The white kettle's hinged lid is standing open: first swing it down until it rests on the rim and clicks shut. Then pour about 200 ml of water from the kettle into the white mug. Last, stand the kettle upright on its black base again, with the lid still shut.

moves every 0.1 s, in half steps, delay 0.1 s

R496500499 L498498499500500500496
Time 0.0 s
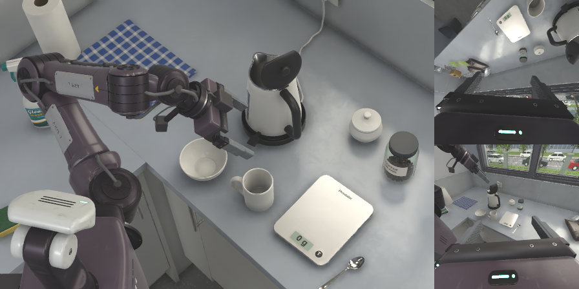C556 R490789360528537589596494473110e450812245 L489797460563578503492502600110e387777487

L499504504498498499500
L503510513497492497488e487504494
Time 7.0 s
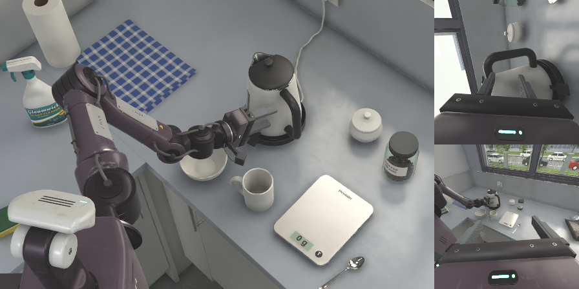C556 R490789360528537589596494473110e450812245 L502879528581528551469595496050e398799495

L504518499500496492500
L505520497498496491500
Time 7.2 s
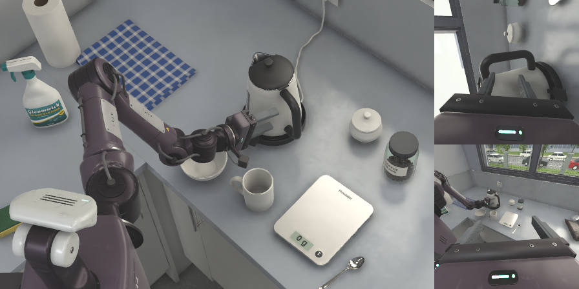C556 R490789360528537589596494473110e450812244 L503881528581526553472596495050e406798497

L505512497
L501502498501498498500
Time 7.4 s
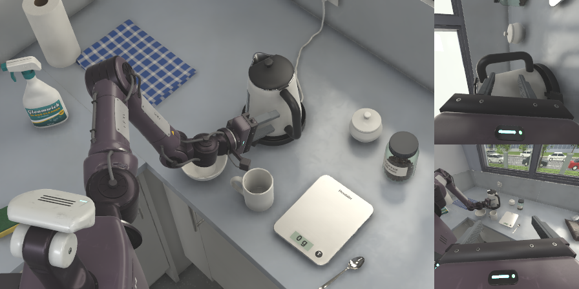C556 R490789360528537589596494473110e450812244 L504883528581524553475597494050e416798499

hold
hold
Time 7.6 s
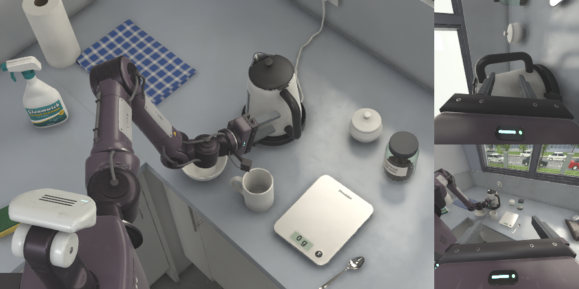C556 R490789360528537589596494473110e450811244 L504884528581524554475597494050e418799499

hold
L505500503
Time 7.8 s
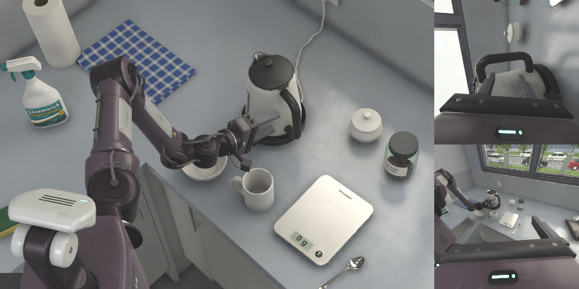C556 R490789360528537589596494473110e450811244 L504883528581524554475597494050e418799499

L516504510
L528506518
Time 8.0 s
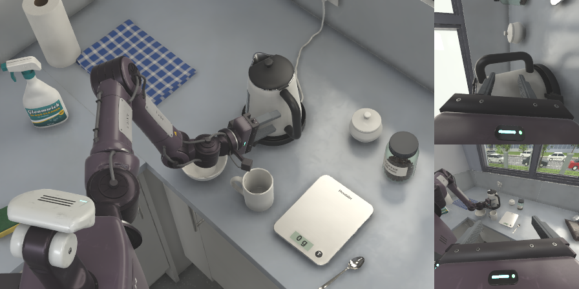C556 R490789360528537589596494473110e450811244 L505884529581524554476597494050e418799499

L537508524500502500500
L543510526
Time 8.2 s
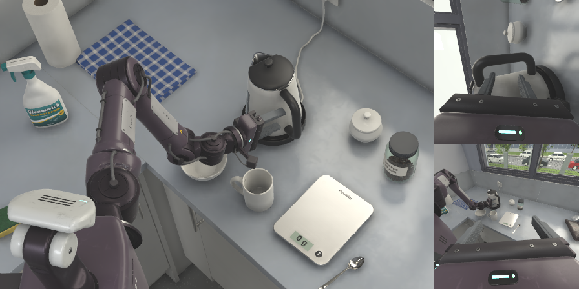C556 R490789360528537589596494473110e450811244 L509885532581523554476597495050e421799499

L543510526
L539510523e535516495
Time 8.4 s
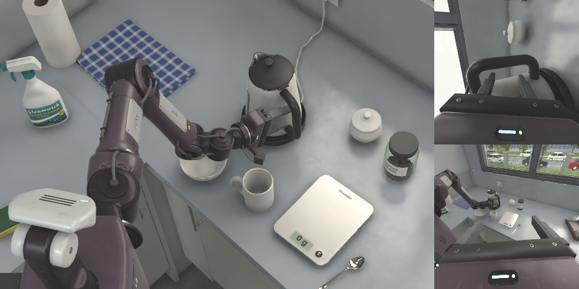C556 R490789360528537589596494473110e450811244 L514886535581523553476597495050e425800499

L532510519e526518495
L521510514e520514495
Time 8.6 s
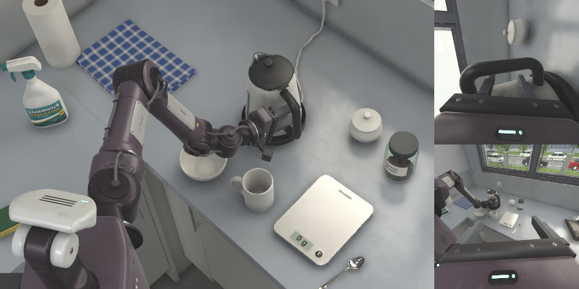C556 R490789360528537589596494473110e450812244 L518888538581523553476597495050e429802499

L510506509500498500540e514510495
L504500501500500500540e503506497
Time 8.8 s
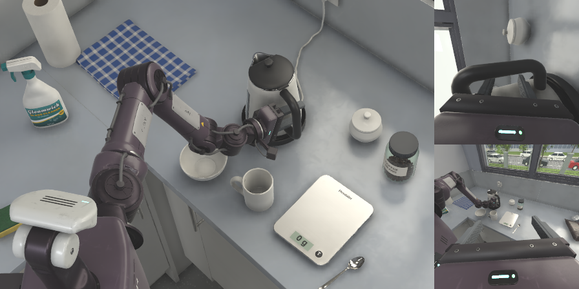C556 R490789360528537589596494473110e450812245 L521889539581523553476597495050e432803499

L499496498500500500540
L496494499500500500540
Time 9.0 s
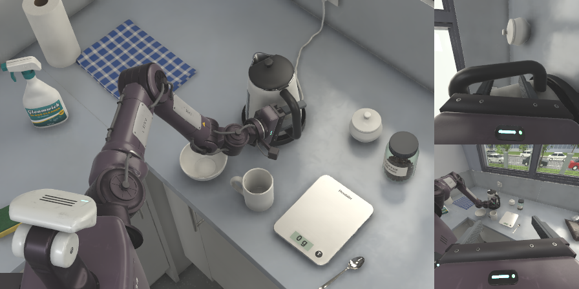C556 R490789360528537589596494473110e450812244 L521889540581524553476597494061e432804499

L498492499500500500540
L499496498502500501531
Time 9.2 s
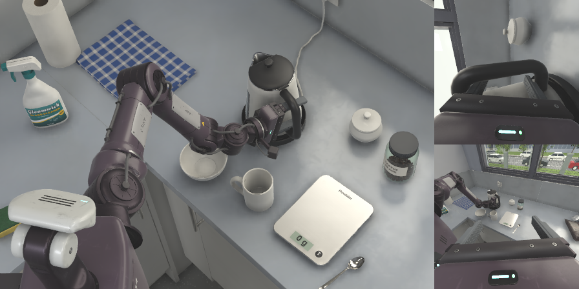C556 R490789360528537589596494473110e450812244 L521889540581524553476597494079e431804499

hold
hold
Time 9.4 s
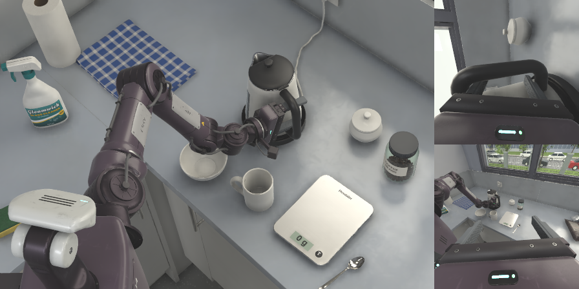C556 R490789360528537589596494473110e450812244 L521889540581524553476597494079e431804499

hold
hold
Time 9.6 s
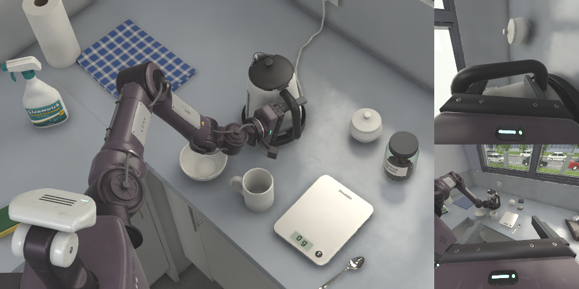C556 R490789360528537589596494473110e450812244 L521889540581524553476597494079e431804499

hold
hold
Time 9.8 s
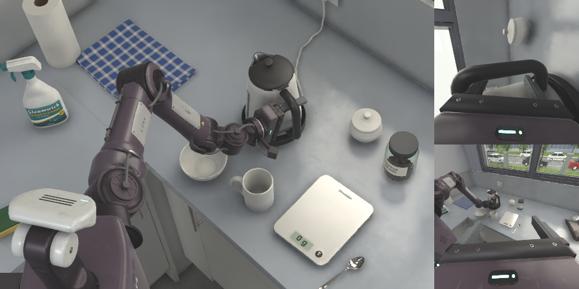C556 R490789360528537589596494473110e450812244 L521889540581524553476597494079e431804499

hold
hold
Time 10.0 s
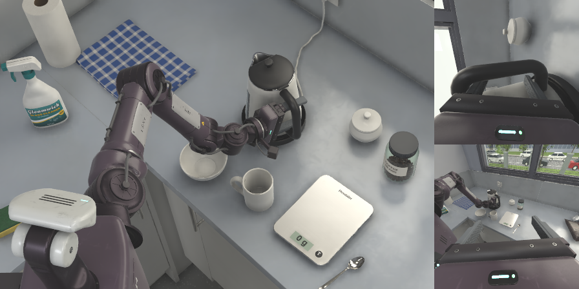C556 R490789360528537589596494473110e450812244 L521889540581524553476597494079e431804499

L499490498
L499482498
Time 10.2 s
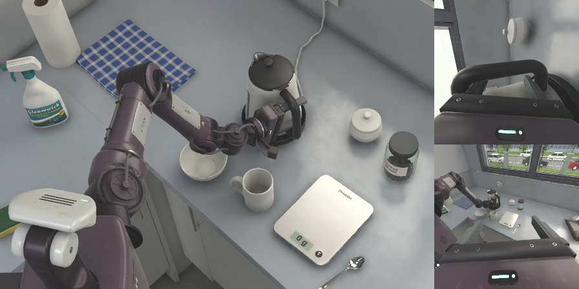C556 R490789360528537589596494473110e450812244 L521889540581524553476597494079e431804499

L499468498
L498454499
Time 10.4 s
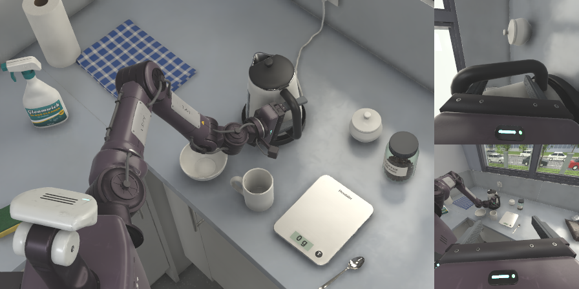C556 R490789361528537589596494473110e450812244 L521888539581524553476597493079e431803499

L496446499
L495446497
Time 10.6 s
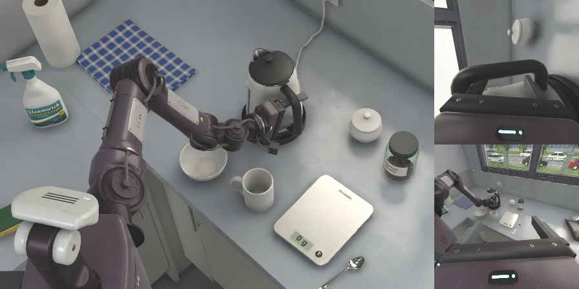C556 R490789361528537589596494473110e449812244 L521883540581524553476597493079e428801499

L497458497
L498472499
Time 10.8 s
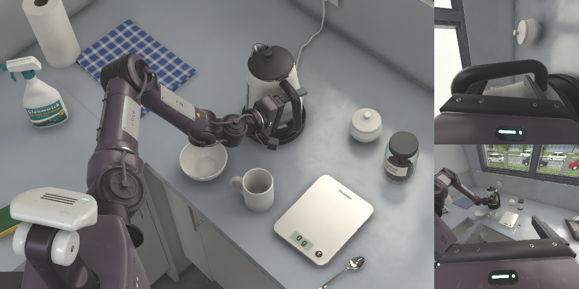C556 R490789360528537589596494473110e449812244 L521878540581524553477597493079e424798499

L499482498
hold
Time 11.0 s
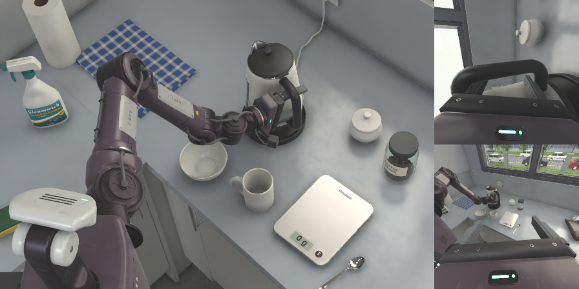C556 R490789361528537589596494473110e449812244 L521877540581523553477597493079e422797499

hold
hold
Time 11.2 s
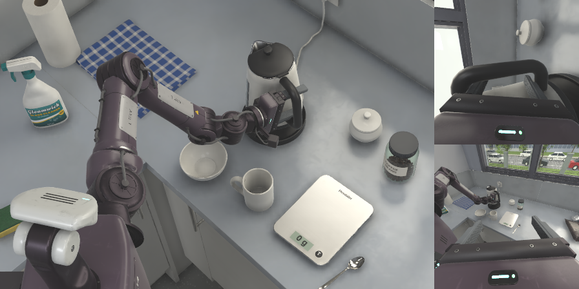C556 R490789361528537589596494473110e449812244 L521877540581524553477597493079e422797499

L497492497505500503500
L497492497
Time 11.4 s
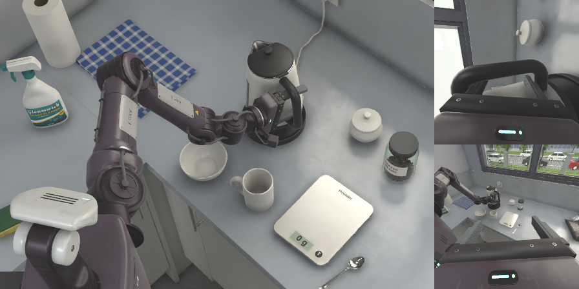C556 R490789361528537589596494473110e449812244 L521877540581523553477597493079e422797499

hold
hold
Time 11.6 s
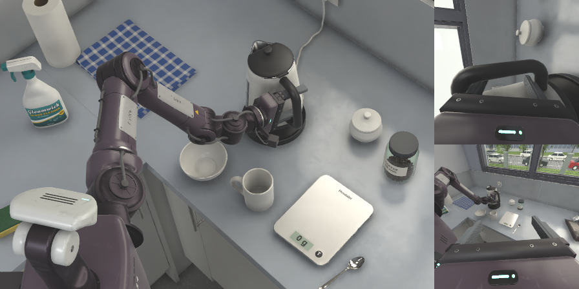C556 R490789361528537589596494473110e449812244 L521877540581524553477597492079e422797499

hold
hold
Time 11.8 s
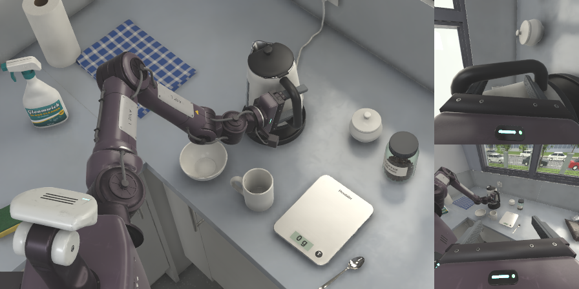C556 R490789361528537589596494473110e449812244 L521877540581524553477597492079e422797499

hold
hold
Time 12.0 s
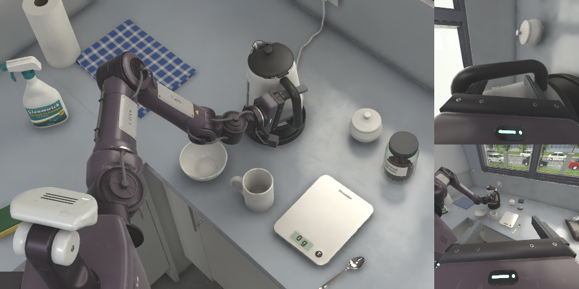C556 R490789361528537589596494473110e449812244 L521877540581524553477597492079e422797499

hold
hold
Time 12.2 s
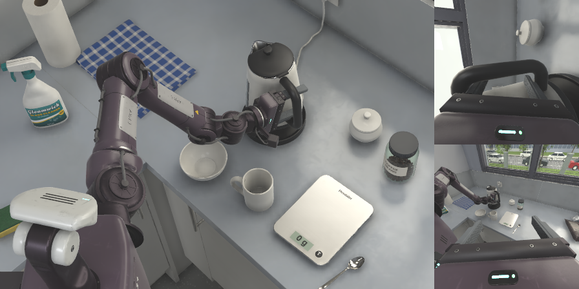C556 R490789361528537589596494473110e449812244 L521877540581524553477597492079e422797499

hold
hold
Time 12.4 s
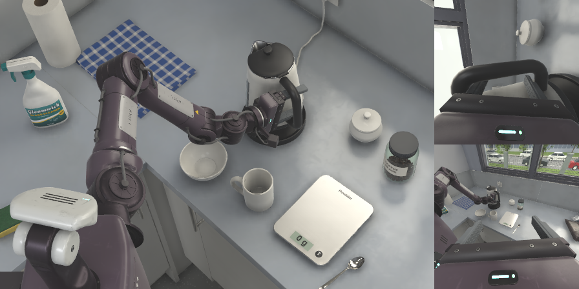C556 R490789361528537589596494473110e449812244 L521877540581524553477597492079e422797499

hold
hold
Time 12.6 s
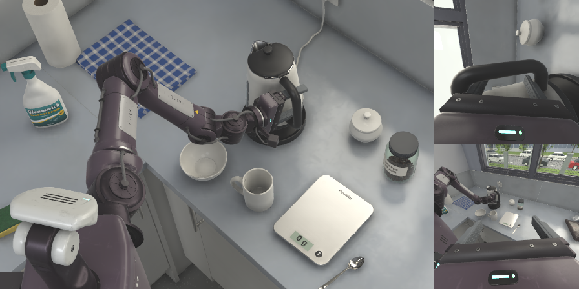C556 R490789361528537589596494473110e449812244 L521877540581524553477597492079e422797499

hold
hold
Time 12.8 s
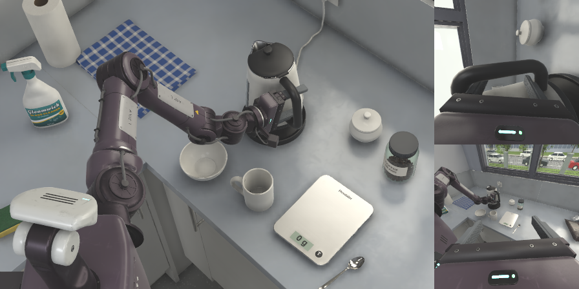C556 R490789361528537589596494473110e449812244 L521877540581524553477597492079e422797499

hold
hold
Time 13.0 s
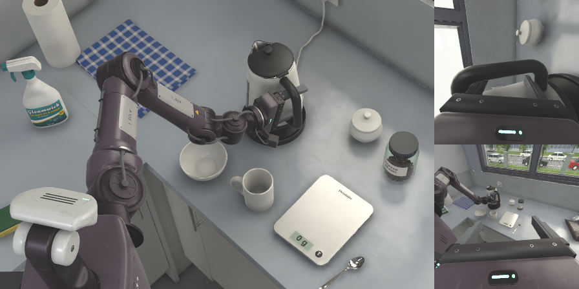C556 R490789361528537589596494473110e449812244 L521877540581524553477597492079e422797499

hold
hold
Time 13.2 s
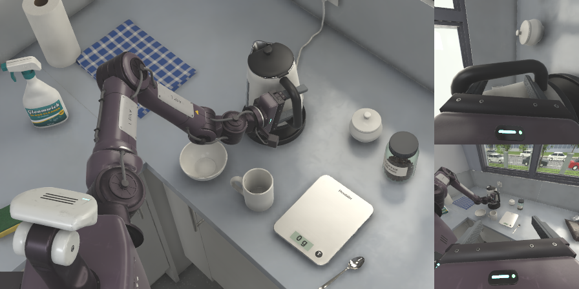C556 R490789361528537589596494473110e449812244 L521877540581524553477597492079e422797499

hold
L502480484503496503500
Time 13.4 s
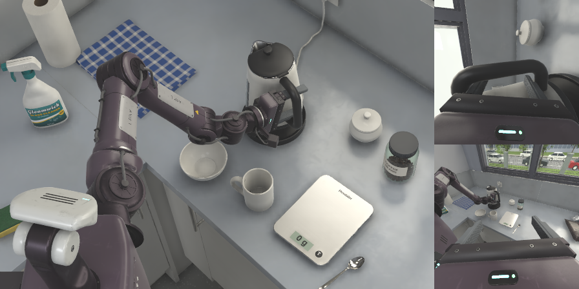C556 R490789361528537589596494473110e449812244 L521877540581524553477597492079e422797499

L511468468500490500500
L522448448495482495500
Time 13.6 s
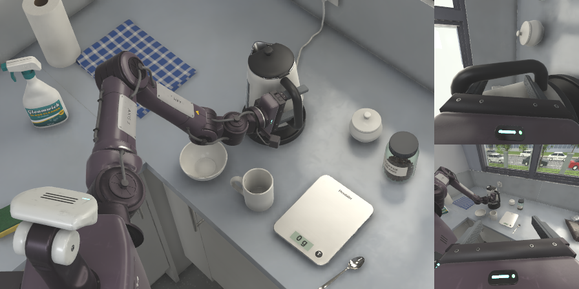C556 R490789361528537589596494473110e449812244 L522875538580524555477597490079e421796499

L528438435490476491500
L531434430487476488500
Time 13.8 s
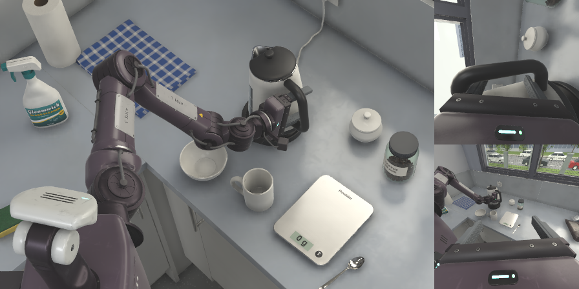C556 R490789361528537589596494473110e449812244 L525870532576524560481597484079e420796499

L528440433485476486500
L524446440484478483500
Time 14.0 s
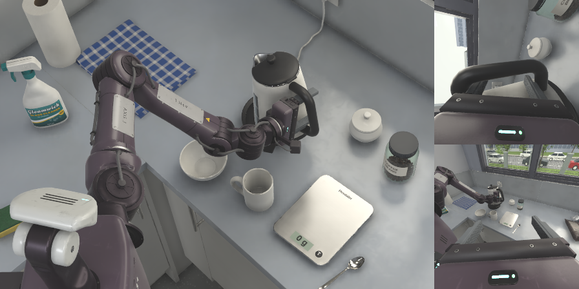C556 R490789360528537589596494473110e449812244 L529864525571525566489596476079e420796499

L521452444484480481500
L518458447484480481500
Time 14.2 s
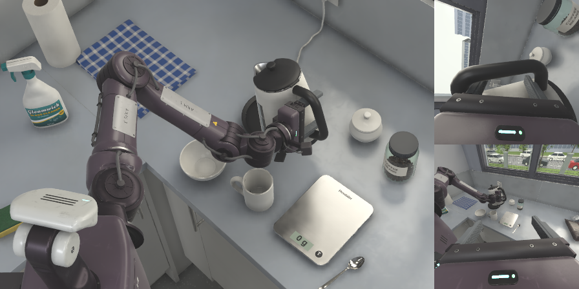C556 R490789360528537589596494473110e449812244 L531859519567525570499595467079e422796499

L517462445485480479500
L512466447485480479500
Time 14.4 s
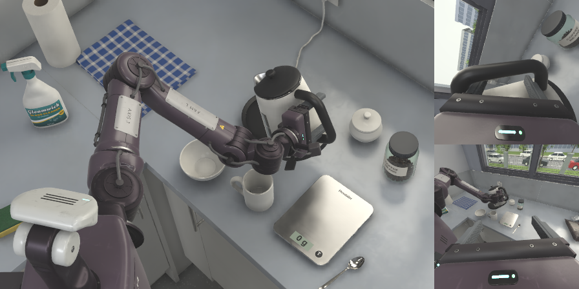C556 R490789361528537589596494473110e450812244 L534856513563525574510591461079e425798499

L510472449485482477500
L507476452488482476500
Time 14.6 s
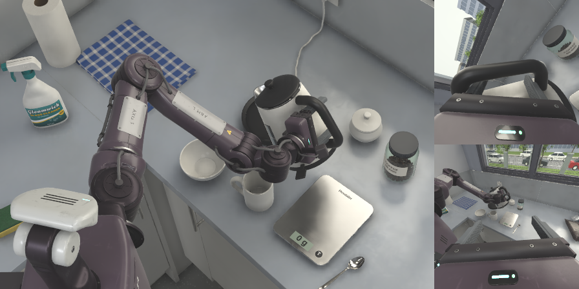C556 R490789360528537589596494473110e450812244 L535853508559525577522587456079e429799499

L505484452487482478500
L501488457489486478500
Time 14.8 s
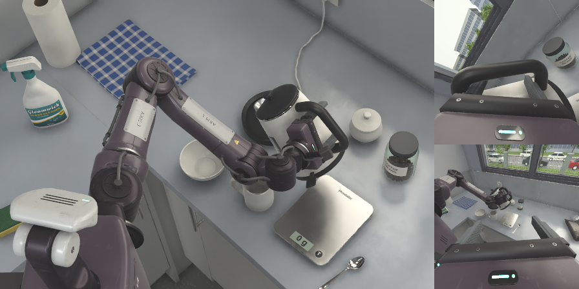C556 R490789360528537589596494473110e450812244 L536852503555524580533581452079e435801498

L498488462491488479500
L495488464491486479500
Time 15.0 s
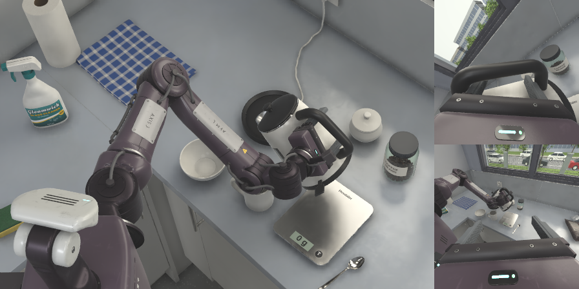C556 R490789360528537589596494473110e450812244 L537851500553523581543576450079e443800497

L493490457490484477500e553478479
L490496454490484475500e547484480
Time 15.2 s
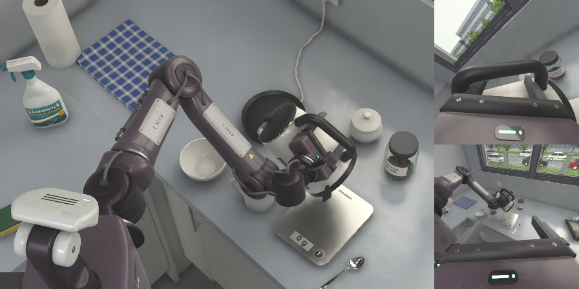C556 R490789361528537589596494473110e450812244 L537851496550522584553569450079e450796495

L490498454492484475500e546494477
L490500460494486478500e541502480
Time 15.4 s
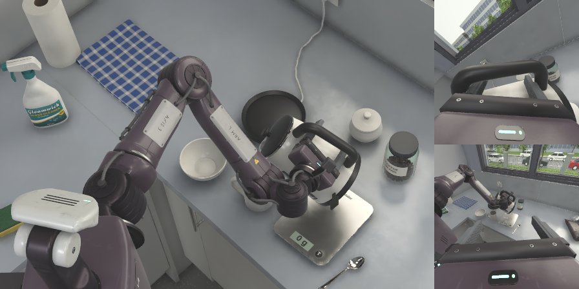C556 R490789360528537589596494473110e450812244 L536852491547520586563560451079e455794492

L491500471494490484500
L492498483496496493500
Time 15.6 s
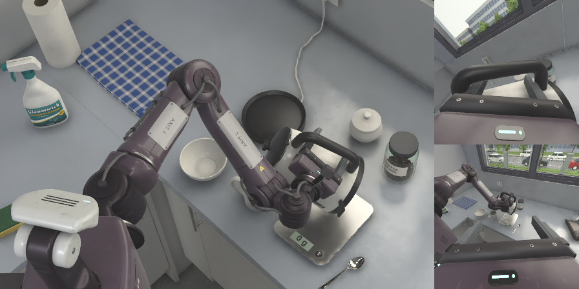C556 R490789360528537589596494473110e450812244 L536852487544518588571553454079e460793490

hold
L493492496500500500500
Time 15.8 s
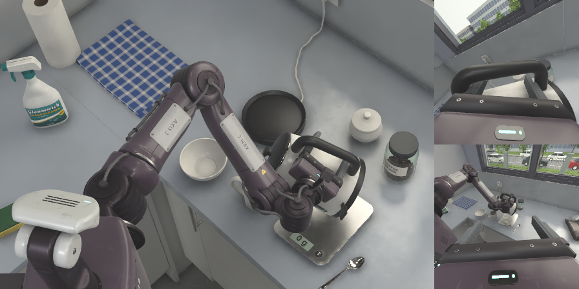C556 R490789360528537589596494473110e450812244 L536853486543518588573551454079e462794489

hold
hold
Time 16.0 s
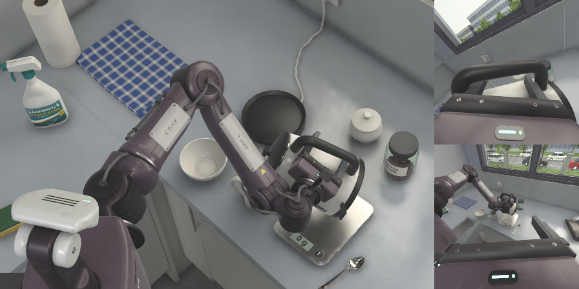C556 R490789361528537589596494473110e450812244 L535853486543518588573551454079e462794489

hold
hold
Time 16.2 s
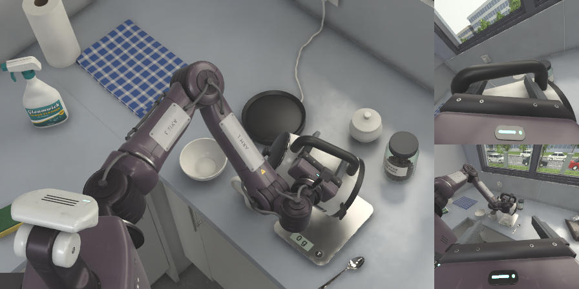C556 R490789361528537589596494473110e450812244 L536853486543518588573551454079e462794489

hold
hold
